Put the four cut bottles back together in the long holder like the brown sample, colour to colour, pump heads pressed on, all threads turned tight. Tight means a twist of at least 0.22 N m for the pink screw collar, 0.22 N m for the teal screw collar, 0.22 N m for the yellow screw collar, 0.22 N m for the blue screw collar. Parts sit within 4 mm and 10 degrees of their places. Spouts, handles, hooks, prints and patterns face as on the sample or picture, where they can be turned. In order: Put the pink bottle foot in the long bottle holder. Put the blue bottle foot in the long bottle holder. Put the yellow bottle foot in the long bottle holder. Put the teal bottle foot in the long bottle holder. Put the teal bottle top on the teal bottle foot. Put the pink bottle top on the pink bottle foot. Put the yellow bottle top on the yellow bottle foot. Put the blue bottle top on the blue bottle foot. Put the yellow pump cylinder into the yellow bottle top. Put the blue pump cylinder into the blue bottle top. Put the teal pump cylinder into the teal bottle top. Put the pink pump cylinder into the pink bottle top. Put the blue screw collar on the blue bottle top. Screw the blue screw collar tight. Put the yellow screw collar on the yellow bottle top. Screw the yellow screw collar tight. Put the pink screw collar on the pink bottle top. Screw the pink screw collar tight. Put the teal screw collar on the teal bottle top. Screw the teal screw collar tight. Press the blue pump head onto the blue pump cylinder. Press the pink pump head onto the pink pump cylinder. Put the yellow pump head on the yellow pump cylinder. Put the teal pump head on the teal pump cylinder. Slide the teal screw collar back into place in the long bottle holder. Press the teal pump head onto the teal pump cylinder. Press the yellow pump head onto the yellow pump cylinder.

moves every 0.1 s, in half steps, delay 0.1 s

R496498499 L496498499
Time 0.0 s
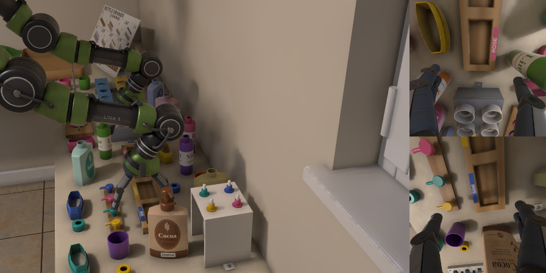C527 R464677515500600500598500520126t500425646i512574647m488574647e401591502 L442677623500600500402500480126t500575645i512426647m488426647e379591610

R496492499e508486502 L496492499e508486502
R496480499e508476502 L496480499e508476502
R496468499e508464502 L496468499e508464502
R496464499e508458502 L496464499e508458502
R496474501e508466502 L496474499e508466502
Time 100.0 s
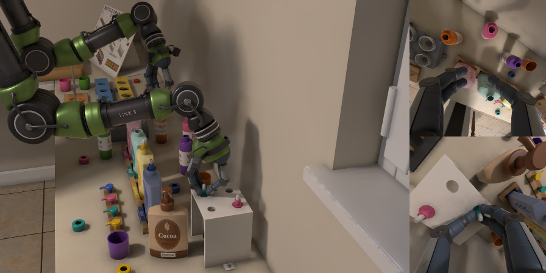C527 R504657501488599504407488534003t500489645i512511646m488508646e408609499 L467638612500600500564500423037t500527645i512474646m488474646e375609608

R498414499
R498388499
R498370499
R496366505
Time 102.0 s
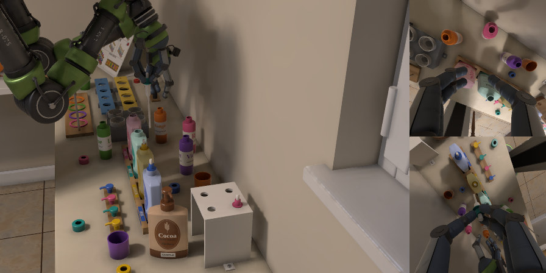C527 R462607566490599502402490514003t500489645i512511646m488508646e405606521 L467638612500600500564500423037t500527645i512474646m488474646e375609608

R439514592503490499500
R457548567499492504500t500506498i500493497
R476566540
R489564524498498506500
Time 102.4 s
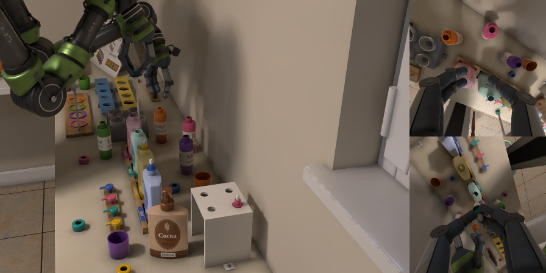C527 R454612580489599501401489509003t500489645i512511646m488508646e401606525 L467638612500600500564500423037t500527645i512474646m488474646e375609608

R496542509501500503500
R499520504 L499498497
hold
hold
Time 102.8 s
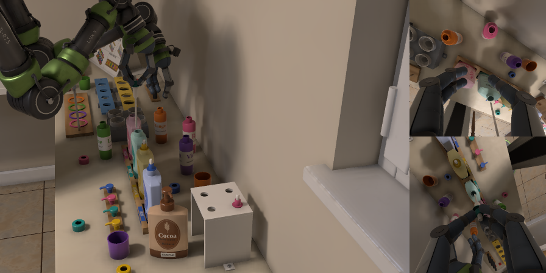C527 R454618582488599501401488509003t500489645i512511646m488508646e400607524 L467638612500600500564500423037t500527645i512474646m488474646e375609608

hold
R499510497501500496500
R500524496502500494500
R500538496502500494500
R500548496
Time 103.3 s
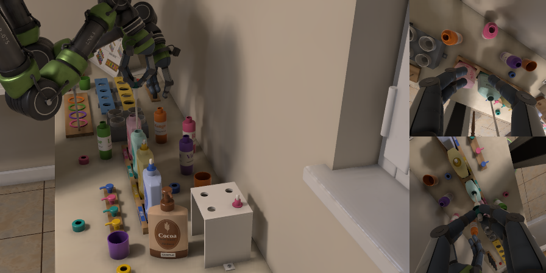C527 R454619582489599502401489509003t500489645i512511646m488508646e399607522 L467638612500600500564500423037t500527645i512474646m488474646e375609608

R497562497
R497576497
R498590499
R498598499
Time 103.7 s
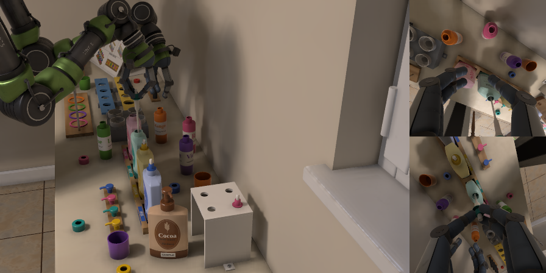C527 R454631581491600502401490509003t500489645i512511646m488508646e395609517 L467638612500600500564500423037t500527645i512474646m488474646e376609608

R498594499
R497582497
R499566497
R499552497
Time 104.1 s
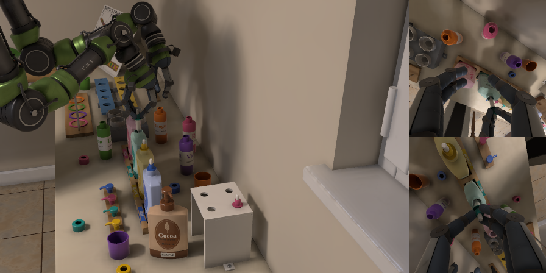C527 R454647581491600502401490509003t500489645i512511646m488508646e392610513 L467638612500600500564500423037t500527645i512474646m488474646e376609608

R498540499
R498530499
R496518499
hold
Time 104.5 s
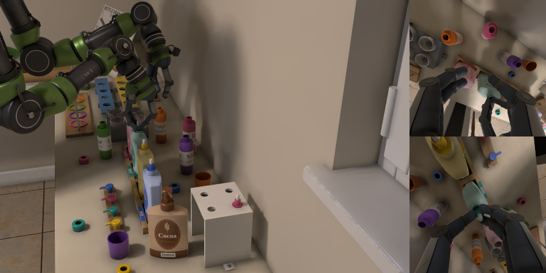C527 R454654581491600502401490509003t500489645i512511646m488508646e392611512 L467638612500600500564500423037t500527645i512474646m488474646e376609608

hold
hold
R499502497t500504498i500496498m500498499 L486496514500498500500
R499500497t500501500i500499500m500499500 L473492532500494500500
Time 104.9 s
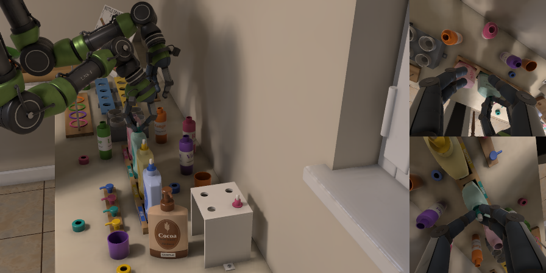C527 R454654581491600503401491509003t500489645i512511646m488508646e392611512 L467638612500600500564500423037t500527645i512474646m488474646e375609609

R499490497t500498500i500501500m500501500 L455490556500488500500
R499476497t500497500i500502500m500503500 L444488573500484500500
R502454494t500496500i500504500m500504500 L432490588500480500500
R508436484500504500500t500493500i500508500m500510500 L428492594500480500500
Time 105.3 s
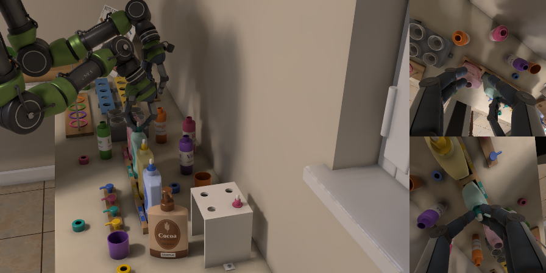C527 R454653581491600502401491509007t500487645i512512646m488509646e392611512 L461637620500600500568500427037t500527645i512474646m488474646e371610609

R527436457500510500500t500489500i500512500m500514500 L424494597500478500500
R549446427500516500500i500508500m500511500 L424496597502478501500
R567464402499520502500 L429498591502478501500
R576478390499522502500 L435502580502480501500
